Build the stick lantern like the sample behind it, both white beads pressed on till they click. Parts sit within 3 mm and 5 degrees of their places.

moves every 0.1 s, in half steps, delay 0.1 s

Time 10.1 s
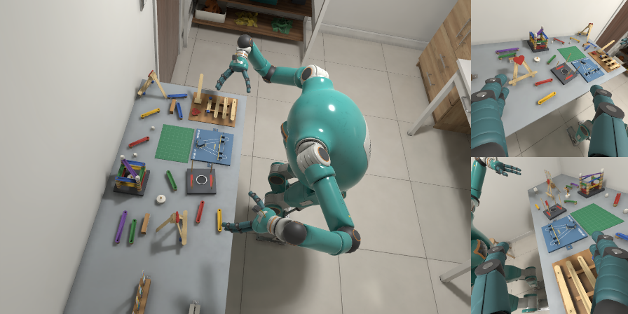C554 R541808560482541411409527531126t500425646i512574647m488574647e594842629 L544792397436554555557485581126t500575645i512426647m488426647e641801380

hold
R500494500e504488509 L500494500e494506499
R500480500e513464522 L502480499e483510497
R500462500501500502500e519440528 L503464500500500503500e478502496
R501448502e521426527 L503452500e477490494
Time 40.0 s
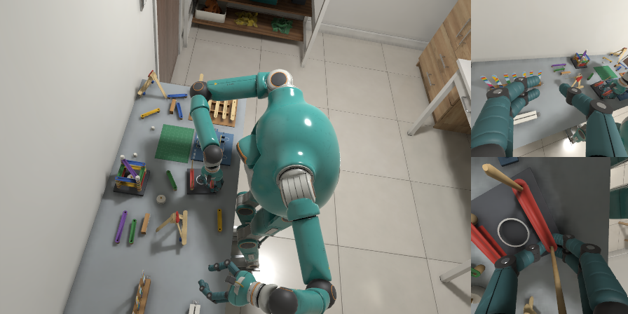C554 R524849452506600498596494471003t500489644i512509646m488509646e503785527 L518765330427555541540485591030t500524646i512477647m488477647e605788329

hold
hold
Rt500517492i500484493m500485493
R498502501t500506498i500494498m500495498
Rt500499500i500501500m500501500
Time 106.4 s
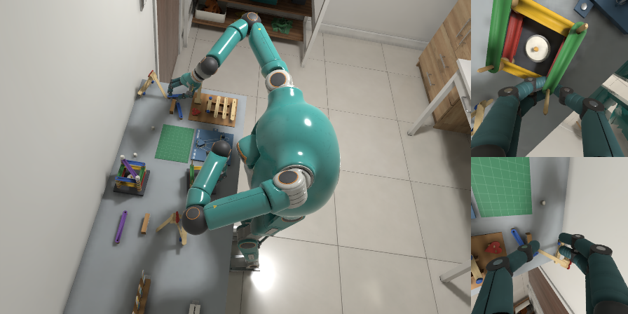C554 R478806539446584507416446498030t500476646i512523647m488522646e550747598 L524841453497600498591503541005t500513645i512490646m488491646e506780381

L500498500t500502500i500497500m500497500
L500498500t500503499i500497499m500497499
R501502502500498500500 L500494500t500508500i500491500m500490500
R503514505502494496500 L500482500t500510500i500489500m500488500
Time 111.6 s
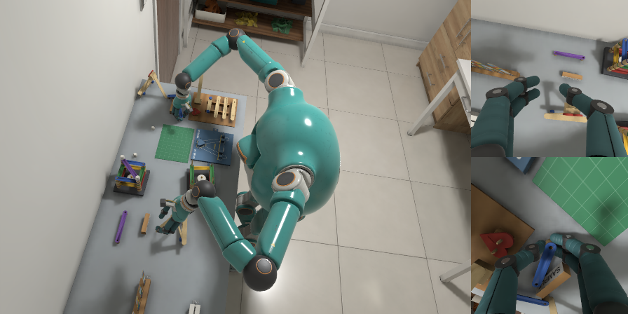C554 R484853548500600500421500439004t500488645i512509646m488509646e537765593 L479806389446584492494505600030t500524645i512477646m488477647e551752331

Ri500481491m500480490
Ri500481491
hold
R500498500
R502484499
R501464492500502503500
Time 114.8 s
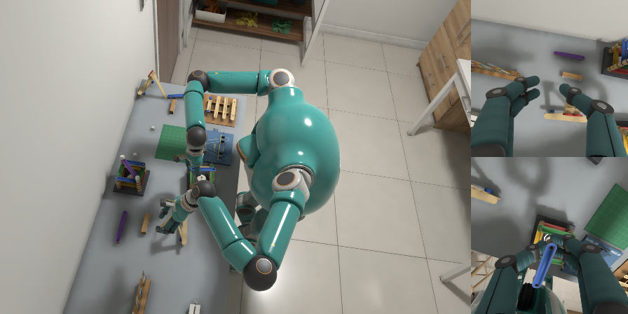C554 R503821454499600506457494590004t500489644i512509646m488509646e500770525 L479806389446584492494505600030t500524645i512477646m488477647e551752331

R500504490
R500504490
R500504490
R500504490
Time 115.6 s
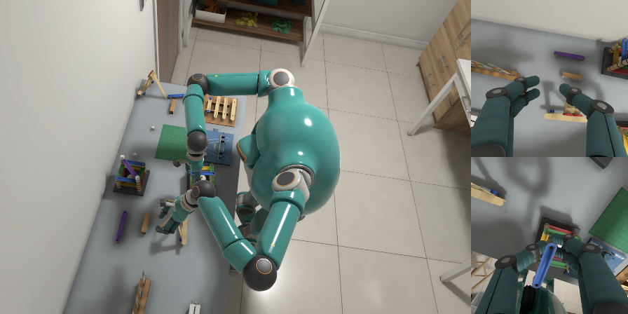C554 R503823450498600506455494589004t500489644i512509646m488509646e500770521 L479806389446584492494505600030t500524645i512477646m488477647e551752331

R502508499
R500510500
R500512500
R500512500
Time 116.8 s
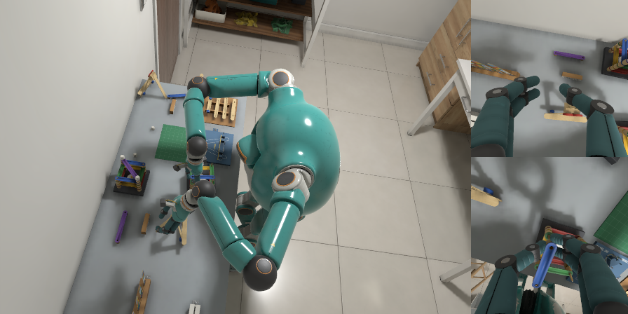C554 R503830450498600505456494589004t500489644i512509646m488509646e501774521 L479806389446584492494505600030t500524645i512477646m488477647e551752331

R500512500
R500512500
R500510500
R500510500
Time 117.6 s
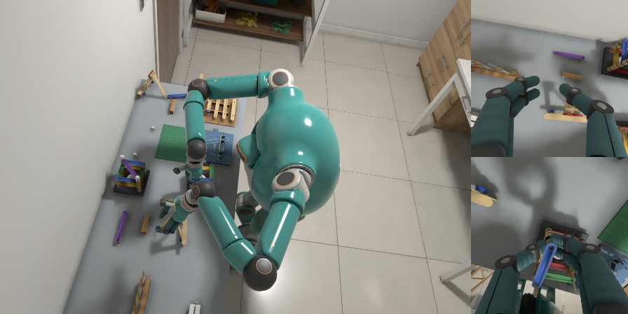C554 R503835450498600505456494589004t500489644i512509646m488509646e501777522 L479806389446584492494505600030t500524645i512477646m488477647e551752331

hold
hold
hold
Rt500515493i500488494m500487494
R500498500t500503499i500498499m500498499
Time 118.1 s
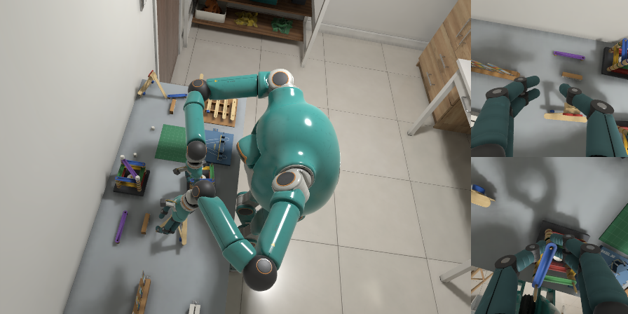C554 R503835450498600505456494589004t500488644i512509646m488509646e501778522 L479806389446584492494505600030t500524645i512477646m488477647e551752331

Rt500499500i500501500m500501500
R500496500t500498500i500502500m500502500
Rt500497500i500503500m500503500
R500494500t500494500i500507500m500508500
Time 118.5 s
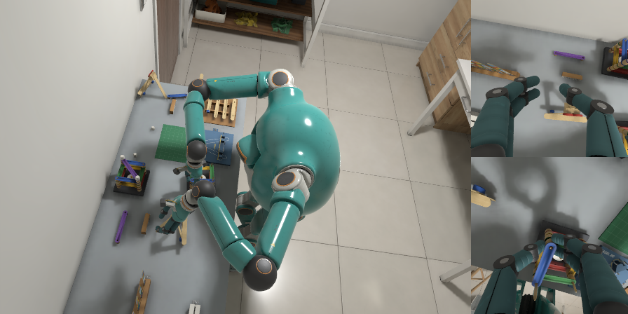C554 R503835450498600505456494589010t500485645i512512646m488512646e501777522 L479806389446584492494505600030t500524645i512477646m488477647e551752331

R500484500t500489500i500512500m500512500
R500468503t500493500i500509500m500509500
R499442513
R497422531497502502500
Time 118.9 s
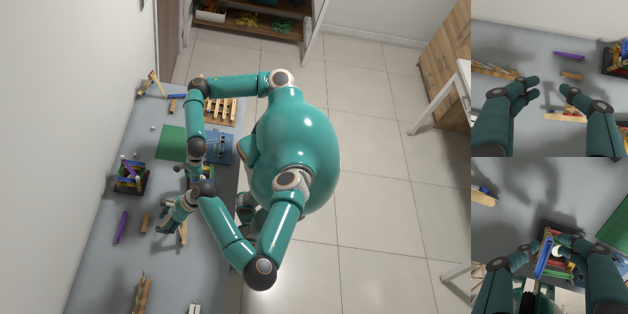C554 R503828451498600506456494589029t500476645i512522646m488522646e501774523 L479806389446584492494505600030t500524645i512477646m488477647e551752331

R494430565489504512500e500460583
R491452599480508524500
R490476622476512532500
R490496629479514532500
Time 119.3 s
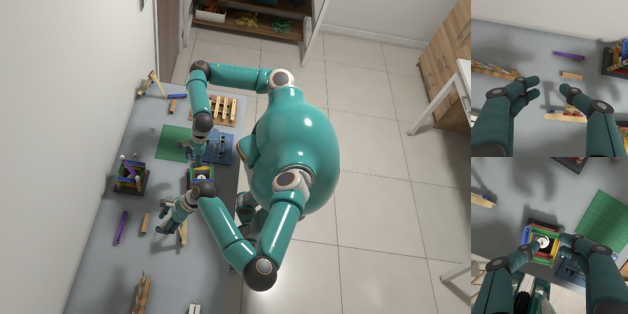C554 R500817470482598493461500592029t500476645i512522646m488523646e504768548 L479806389446584492494505600030t500524645i512477646m488477647e551752331

R490508629486514525500
R487514628494516516500
R485520628502520506500
R485522628506522498500e583476594
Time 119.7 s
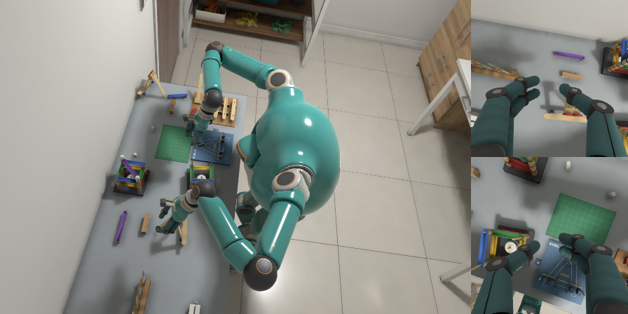C554 R497819497468594490473502596029t500476645i512522646m488523646e521769578 L479806389446584492494505600030t500524645i512477646m488477647e551752331

R486522627508522497500e585468582
R486520627507522500500e591466571
R485520628508522504500e595464563
R486522630509524509500e594462551
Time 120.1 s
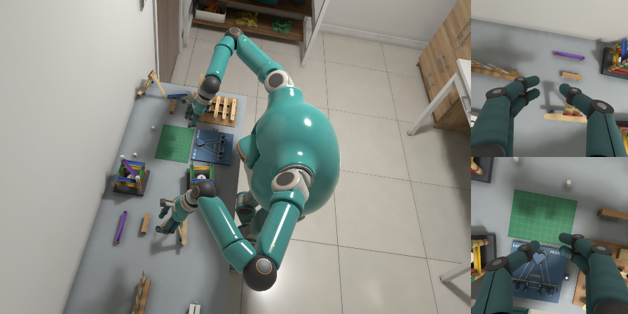C554 R494824525467594500489497599029t500476645i512522646m488523646e540761594 L478805389446584492494505600030t500524645i512477646m488477647e551751331

R487524628509522509500e587462541
R486520627507522507500e579458530
R483522626501520487500
R480516629494518467500
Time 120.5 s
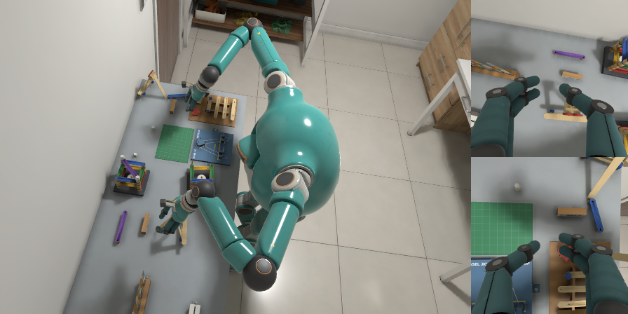C554 R490829552468594509506492600029t500476645i512522646m488523646e557753601 L479805389446584492494505600030t500524645i512477646m488477647e551752331

R482520627486516456500
R482522625485516457500
R484530606487512470500
R489538581491508484500
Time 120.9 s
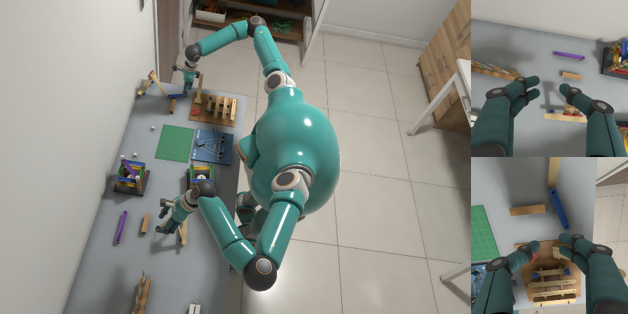C554 R487834578497600501515499599029t500476645i512523646m488523646e557754601 L478806389446584492494505600030t500524645i512477646m488477647e551752331

R494538548498504494500
R498532518502502499500
R500520503
hold
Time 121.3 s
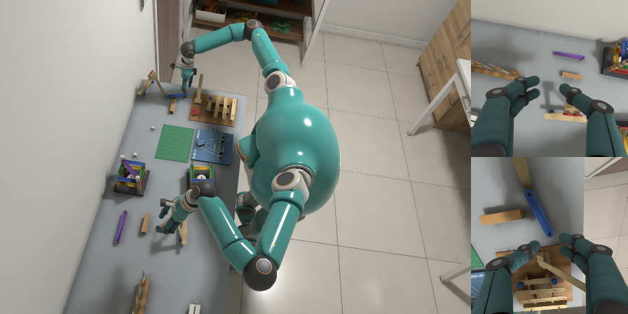C554 R486841584500600500517500598029t500476645i512523646m488523646e555758601 L479806389446584492494505600030t500524645i512477646m488477647e551752331

hold
R500500500
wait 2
R500506500t500502500i500499500m500498500
R500512497t500510497i500492498m500492498
R499524496t500503499i500498499m500497499
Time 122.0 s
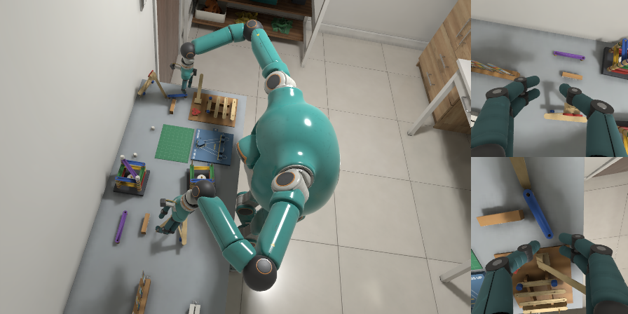C554 R486842584500600500517500598027t500478645i512522646m488522646e555758601 L479806389446584492494505600030t500524645i512477646m488477647e551752331

R499532496t500512496i500490497m500490497
R500534497500498500500t500500501i500500501m500499501
R502532499t500507498i500495499m500495499
R500530500t500493503i500505502m500505502
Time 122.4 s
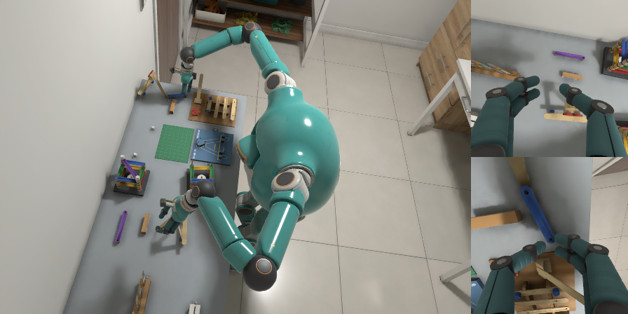C554 R486848583500600500517500599013t500486643i512516645m488515645e553762601 L479806389446584492494505600030t500524645i512477646m488477647e551752331

R500528500
R500520500
R500512500t500497501
hold
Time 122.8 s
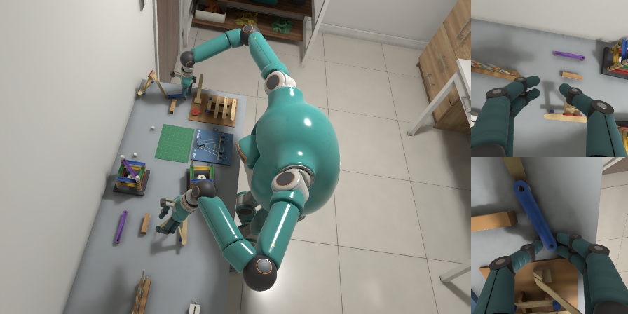C554 R486854583500600500517500599022t500480645i512519646m488519646e553764600 L479806389446584492494505600030t500524645i512477646m488477647e551752331

Rm500501500
hold
Rt500498500
Rt500503500i500496500m500497500
Rt500504500m500496500
Ri500495500
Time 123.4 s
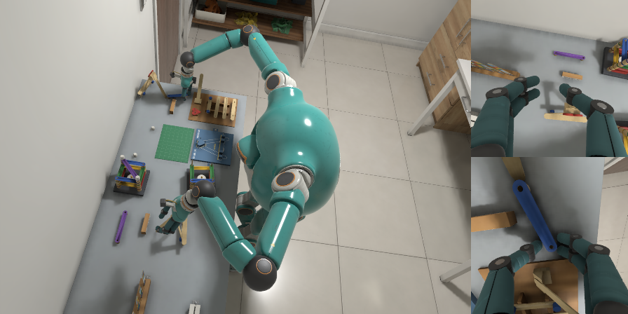C554 R486854583500600500517500599021t500481645i512518646m488518646e553764600 L479806389446584492494505600030t500524645i512477646m488477647e551752331

Rt500504500i500495500m500496500
R500502500t500504500i500496500m500496500
Rt500504500i500495500m500496500
Rt500505500i500495500m500496500
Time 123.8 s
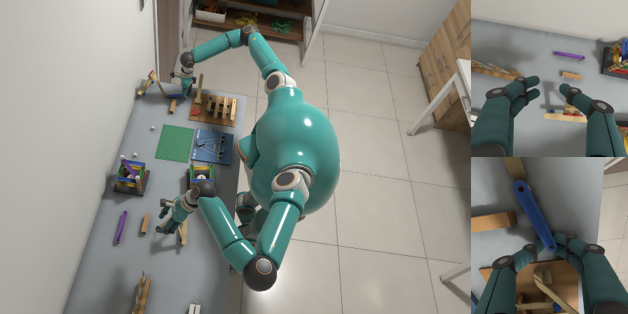C554 R486854583500600500517500599011t500485645i512513646m488514646e553764600 L479806389446584492494505600030t500524645i512477646m488477647e551752331

Rt500505500i500495500m500496500
Rt500501500i500499500m500499500
Rt500510495i500492496m500493497
Rt500520489i500484492m500485493
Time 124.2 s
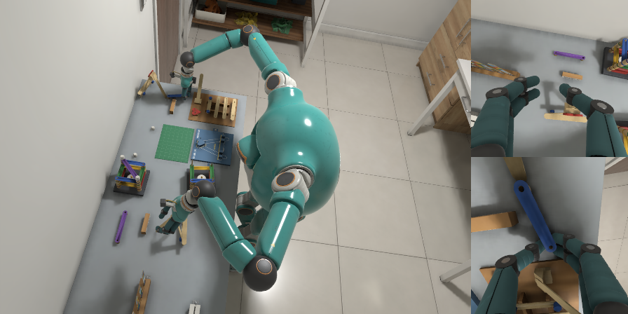C554 R486853583500600500517500599008t500486646i512511647m488512647e553764600 L479806389446584492494505600030t500524645i512477646m488477647e551752331

Rt500526485i500479489m500480490
Ri500480490
hold
Rt500523487
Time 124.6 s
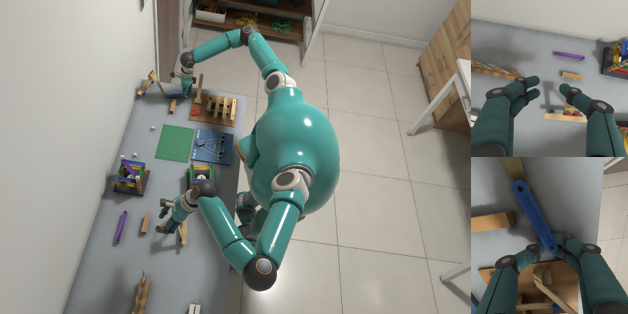C554 R486854583500600500517500599004t500489644i512509646m488510646e553764600 L479806389446584492494505600030t500524645i512477646m488477647e551752331

hold
hold
R500482497
R500464490500498500500
R503446459502482503500
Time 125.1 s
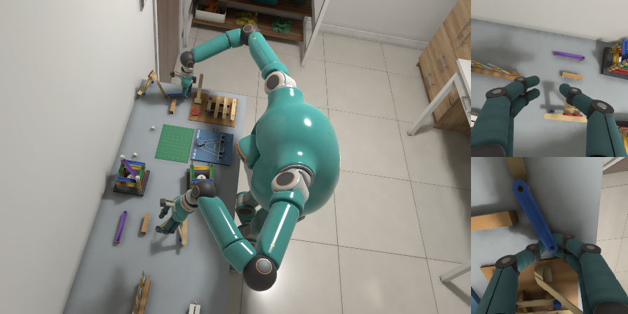C554 R486850582500600500516500599004t500489644i512509646m488510646e553762601 L478805390446584492494505600030t500524645i512477646m488477647e551752331

R507442427506464508500e504466499
R512452402513444518500
R513464393521430529500
R516474394527424535500
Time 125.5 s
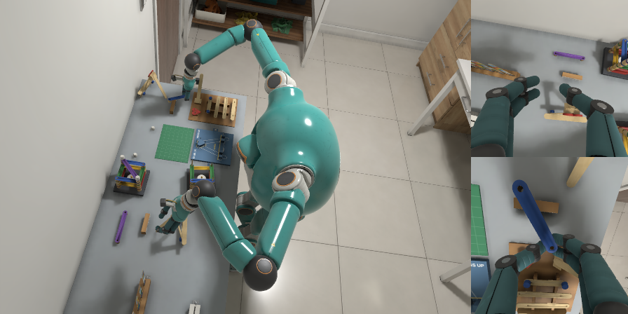C554 R488840563485599507478490597004t500489644i512509646m488510646e555757601 L479806389446584492494505600030t500524645i512477646m488477647e551752331

R513474400527422535500
R510474400525418522500
R509474398525414507500
R506472401524412496500e446512479
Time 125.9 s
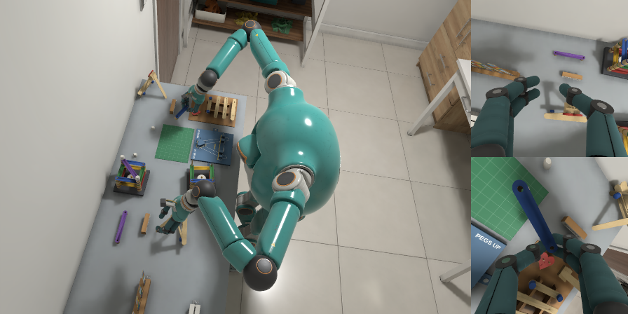C554 R491833542462592507431467564004t500489644i512509646m488510646e550759599 L479806389446584492494505600030t500524645i512477646m488477647e551752331

R507472402522410490500e439506472
R508474404522410490500e435506467
R510476405523408491500
R508472404521408492500
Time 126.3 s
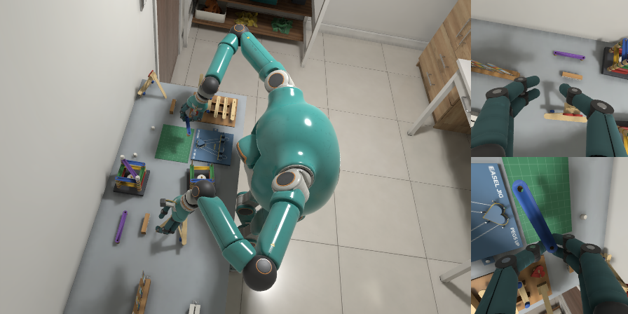C554 R493827521466594499406466500004t500489644i512509646m488510646e536761592 L479806389446584492494505600030t500524645i512477646m488477647e551752331

R508470399518408490500
R507470398514410485500
R506470393513410481500
R507468388511412478500
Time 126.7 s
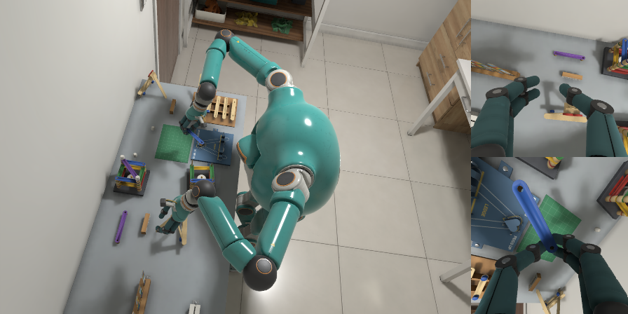C554 R495821499479597491426478437004t500489644i512509646m488510646e520761578 L479805390446584492494505600030t500524645i512477646m488477647e551752331

R506468383509416474500e421486394
R507480395507432478500
R508498417505452487500
R504516451503472493500
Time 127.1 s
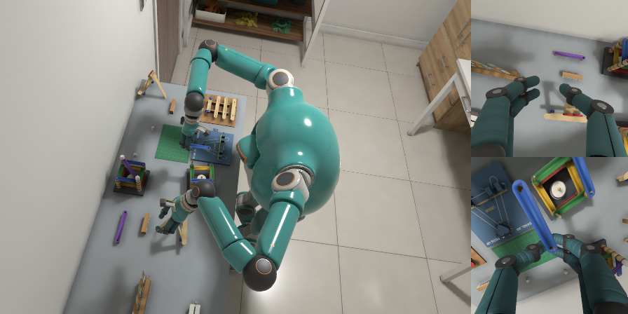C554 R497817477499600492464492407004t500489644i512509646m488510646e506760557 L478806389446584492494505600030t500524645i512477646m488477647e551752331

R502524482499486498500
R499518498
hold
hold
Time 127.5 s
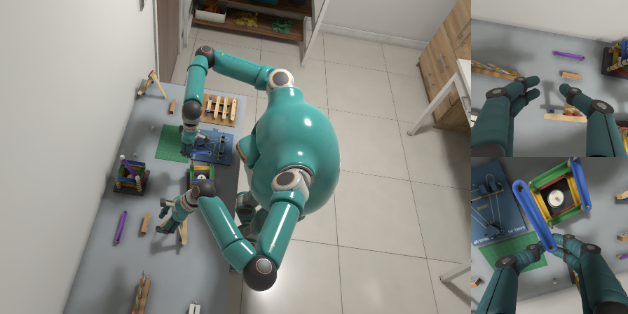C554 R497820475500600491470492405004t500489644i512509646m488510646e505762555 L479805389446584492494505600030t500524645i512477646m488477647e551752331

Rt500522488i500480490m500480490
hold
R500500500
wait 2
R502502499503500500500
R505504497
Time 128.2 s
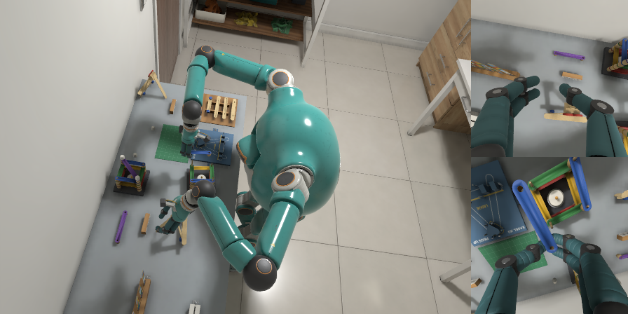C554 R498821475500600492470492405004t500489644i512509646m488510646e505762554 L479806389446584492494505600030t500524645i512477646m488477647e551752331

R505504494500500500500
R507506495
R507506495
R508506494
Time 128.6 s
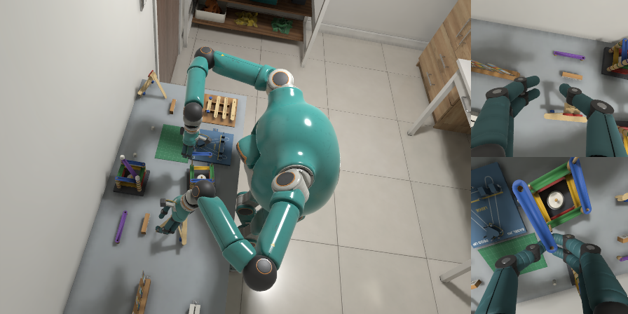C554 R499822474500600492470492405004t500489644i512509646m488510646e505763553 L479806389446584492494505600030t500524645i512477646m488477647e551752331

R508506494500498500500
R508506494
R508506494
R508506494
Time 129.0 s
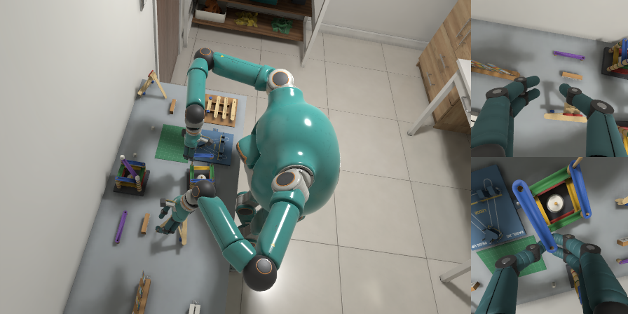C554 R501823472500600492470492405004t500489644i512509646m488510646e505764552 L479806389446584492494505600030t500524645i512477646m488477647e551752331

R507506495
R503506498
R502508499
R500510500
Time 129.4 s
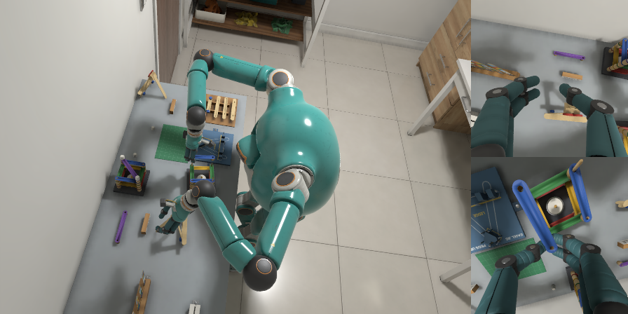C554 R502824472500600492471492405004t500489644i512509646m488510646e504765552 L479806389446584492494505600030t500524645i512477646m488477647e551752331

R500510500
R500510500
R501512502
R501512502
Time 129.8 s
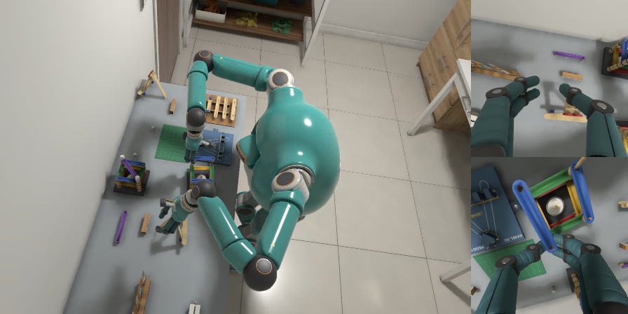C554 R502827472500600492470492405004t500489644i512509646m488510646e504766552 L479806389446584492494505600030t500524645i512477646m488477647e551752331

R500510500
R500510500
R498512501
R500512500
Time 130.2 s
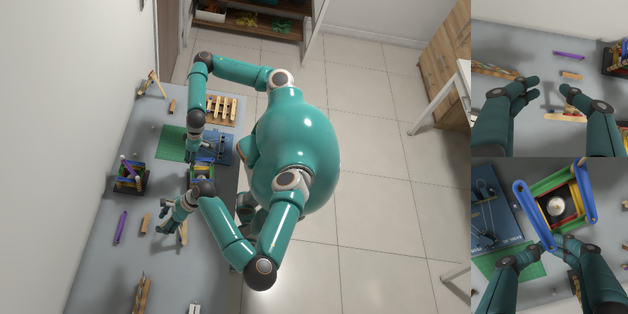C554 R502829472500600492470492405004t500489644i512509646m488510646e505767552 L479806389446584492494505600030t500524645i512477646m488477647e551752331

R500512500
R500510500
R500510500
R500512500
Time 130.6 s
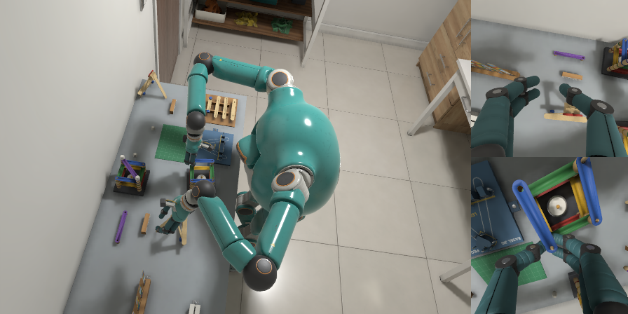C554 R502831472500600492470492405004t500489644i512509646m488510646e505769552 L479806389446584492494505600030t500524645i512477646m488477647e551752331

R500512500
R500510500
R500510500t500522489i500479489
R500512500
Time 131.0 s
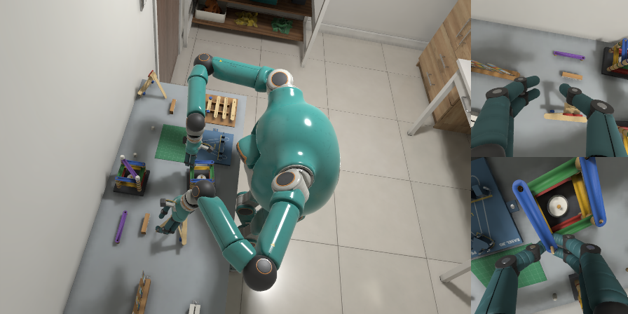C554 R502834472500600492470492405004t500489644i512509646m488510646e505770552 L479806389446584492494505600030t500524645i512477646m488477647e551752331

R500512500
R500512500
R498508501
R498504501
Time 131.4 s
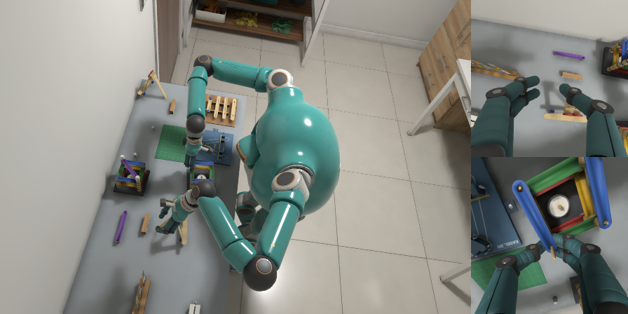C554 R502836472500600492471492405004t500489645i512509646m488510646e505772552 L479806389446584492494505600030t500524645i512477646m488477647e551752331

R498502501501500502500
hold
hold
R500500500t500512495i500489496m500490496
R500498500t500501500i500499500m500499500
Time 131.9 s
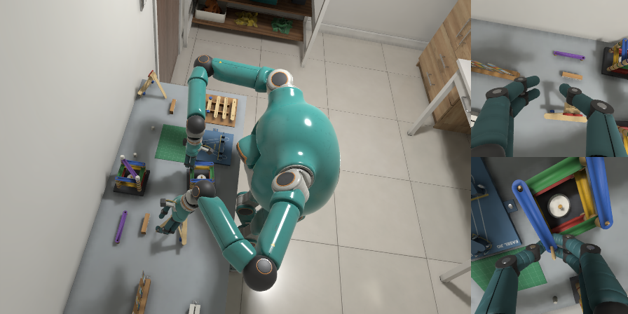C554 R502836472500600492471492405004t500489645i512509646m488510646e505772551 L479806389446584492494505600030t500524645i512477646m488477647e551752331

R498498501t500499500i500501500m500501500
R498498501t500498500i500502500m500502500
R500496500t500497499i500503499m500503499
R500494500t500492500i500509500m500508500
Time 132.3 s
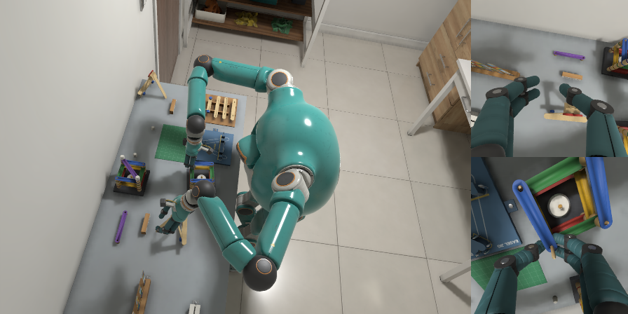C554 R502836472500600492471492405010t500486645i512513646m488513646e505771551 L479806389446584492494505600030t500524645i512477646m488477647e551752331

R500484500t500490500i500512499m500511500
R500466503i500509500m500508500
R496436512500502500500i500504500m500504500
R491414529498504501500e510442532
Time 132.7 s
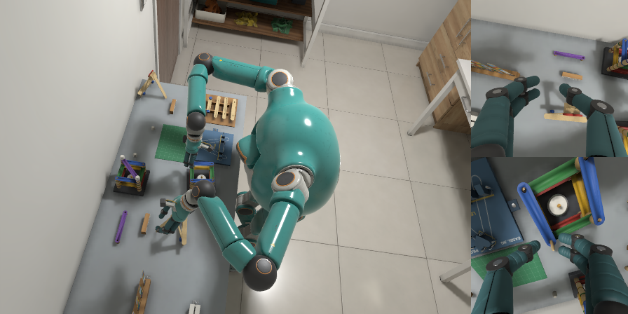C554 R501828473499600492470492405029t500476645i512523646m488522646e505767553 L478806389446584492494505600030t500524645i512477646m488477647e551752331

R481414560496512512500
R474428589494518523500
R470448607494526533500
R465460617495530542500
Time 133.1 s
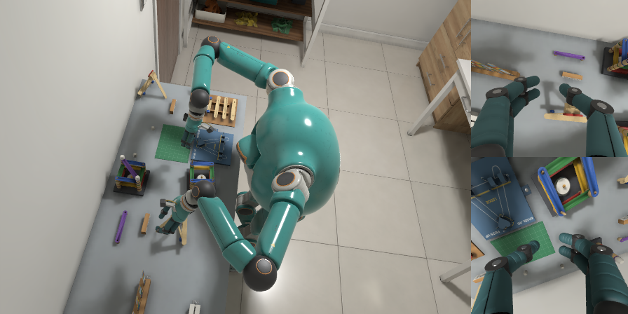C554 R495812490482598489460483410030t500476645i512523646m488522646e515756571 L479806389446584492494505600030t500524645i512477646m488477647e551752331

R463472621503534547500
R463482621508536546500
R463488621508534536500
R462488620507530524500
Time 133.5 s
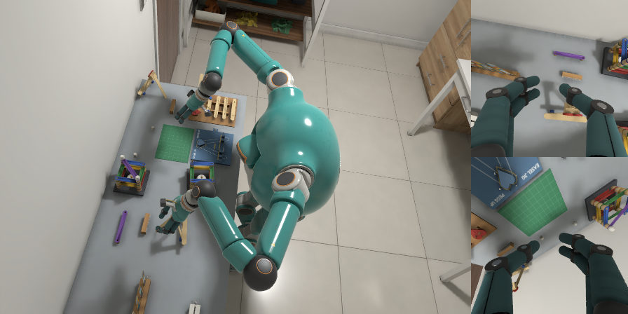C554 R486807516451587500446470421030t500476645i512523646m488522646e533752589 L479806389446584492494505600030t500524645i512477646m488477647e551752331

R461488612502524513500
R467490599499518506500
R476492570498510504500
R485496542498504501500
